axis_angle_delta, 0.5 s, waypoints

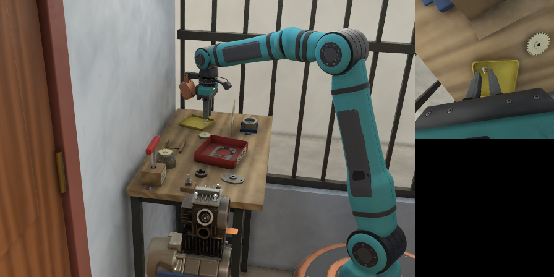R 587 -530 41, 0 0 -100, 31 95 0, 16. Base. Camera 590 1138 712, 0 -91 -42, -100 -1 3

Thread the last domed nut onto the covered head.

position: 0.0 0.0 -2.0
base: 0.0 0.0 0.0
